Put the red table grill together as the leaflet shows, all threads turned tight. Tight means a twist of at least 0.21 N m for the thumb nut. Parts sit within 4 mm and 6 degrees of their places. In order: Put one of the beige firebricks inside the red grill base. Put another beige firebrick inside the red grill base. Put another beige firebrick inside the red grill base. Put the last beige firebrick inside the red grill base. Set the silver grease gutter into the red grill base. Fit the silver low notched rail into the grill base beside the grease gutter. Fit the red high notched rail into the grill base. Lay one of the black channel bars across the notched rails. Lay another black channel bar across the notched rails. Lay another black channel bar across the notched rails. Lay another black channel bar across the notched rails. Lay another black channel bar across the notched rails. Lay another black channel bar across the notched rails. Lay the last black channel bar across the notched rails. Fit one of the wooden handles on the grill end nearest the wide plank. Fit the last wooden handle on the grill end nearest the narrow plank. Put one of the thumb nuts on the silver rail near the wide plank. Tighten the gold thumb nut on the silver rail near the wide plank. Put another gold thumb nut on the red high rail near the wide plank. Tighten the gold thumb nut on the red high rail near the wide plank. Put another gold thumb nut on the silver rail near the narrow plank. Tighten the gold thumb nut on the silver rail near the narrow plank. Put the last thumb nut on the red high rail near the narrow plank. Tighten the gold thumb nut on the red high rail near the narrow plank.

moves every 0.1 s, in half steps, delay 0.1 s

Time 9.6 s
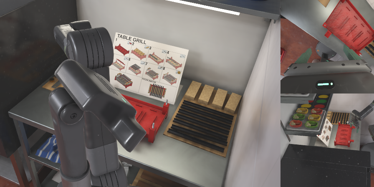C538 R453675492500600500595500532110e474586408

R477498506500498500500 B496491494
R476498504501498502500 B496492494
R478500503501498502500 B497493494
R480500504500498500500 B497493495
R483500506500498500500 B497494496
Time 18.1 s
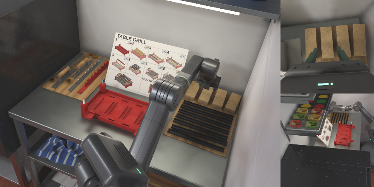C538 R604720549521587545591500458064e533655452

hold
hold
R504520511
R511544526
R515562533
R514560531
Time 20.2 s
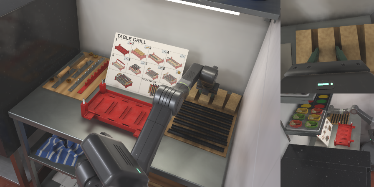C538 R608736558521587546591500458055e537669461

R497498499500500500490
R497498499500500500490
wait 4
R497468499
R497438497
R491406492
R482394485
R468396473
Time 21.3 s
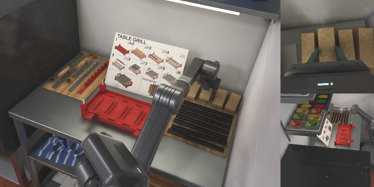C538 R607723557521587545591500458055e535664458

R453410459
R436430447
R427448438
R421470431
R416482431
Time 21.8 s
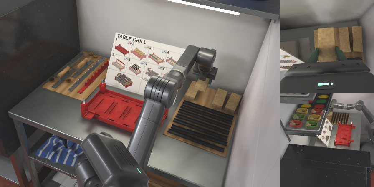C538 R592704544521586546591500458055e522642442

R411490435
R409492440
R404496445
R402498452
R398500460
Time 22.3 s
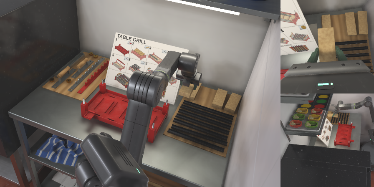C538 R568703528521587546591500458055e507628424

R396500467
R395502476500498500500
R393506481
R393506487
R392506491
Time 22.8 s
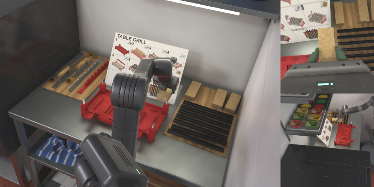C538 R540705521521587545591500458055e497623412

R391508496
R391508496
R394510497
R394510499
R394512503
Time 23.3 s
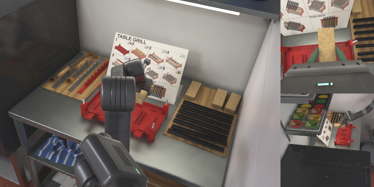C538 R511708521521587545591500458055e489622410

R394514503
R395516507
R396518509
R398526510
R406538510500498500500
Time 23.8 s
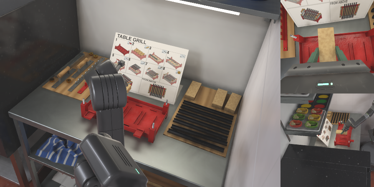C538 R482713523521587545591500458055e480624415

R429552507
R453560503
R477548501
R492530501
R501516497
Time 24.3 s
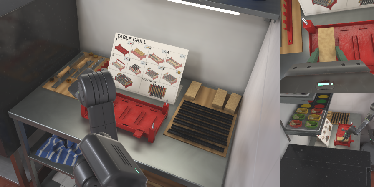C538 R468726525521587545591500459055e474628423

R503508497
hold
R501498497
hold
hold
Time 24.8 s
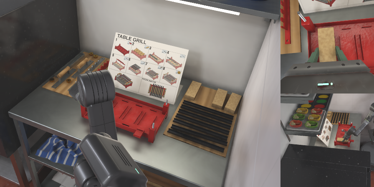C538 R468729525521587545591500459055e474628424

hold
hold
hold
R505496496
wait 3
R501498497503500501500
